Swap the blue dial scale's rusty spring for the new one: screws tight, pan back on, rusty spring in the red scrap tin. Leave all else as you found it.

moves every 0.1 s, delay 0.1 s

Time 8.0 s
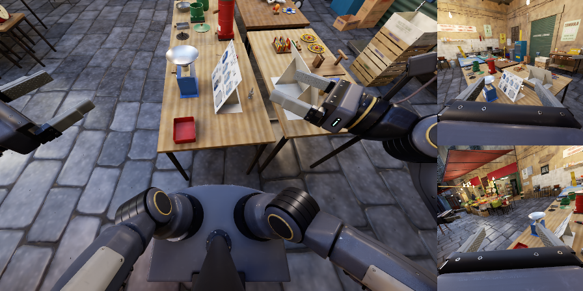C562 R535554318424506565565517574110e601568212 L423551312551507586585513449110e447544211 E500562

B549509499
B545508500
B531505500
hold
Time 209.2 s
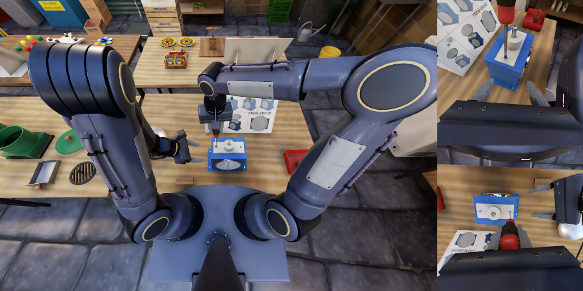C562 R497623333500600500400500498029e559537294 L478653323567572520529500404072e454536294 E500562

R500503499500559500500
R500503499499560501500
R500503499500560501500
R500503498500559500500
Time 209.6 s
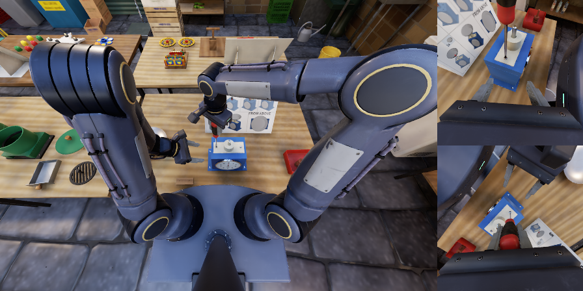C562 R497623333500600500439500579029e555534290 L478654323567572520529500404072e454536295 E500562

R500503498500560500500
R500503499500560500500
R501503499500557500500
R500503499500536500500
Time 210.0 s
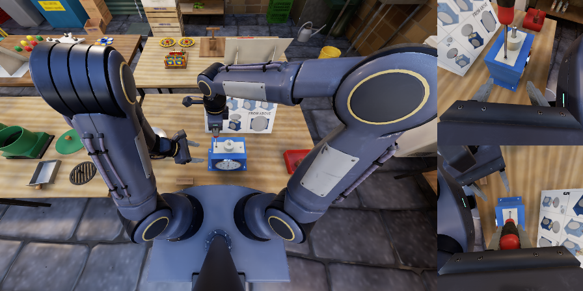C562 R497623333500600500518500598029e551533287 L478654323567572520529500404072e454536295 E500562

R501503498500515500500
hold
hold
R500498499
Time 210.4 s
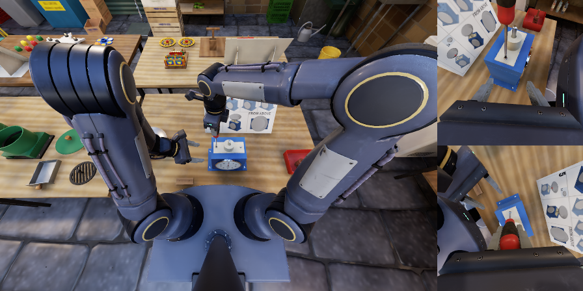C562 R497623333500600500530500595029e550532286 L478654323567572520529500404072e454536295 E500562

R500494499500497500500
R500494499500477500500
R501496498500455500500e510503507
R501499499500445500500e511505510
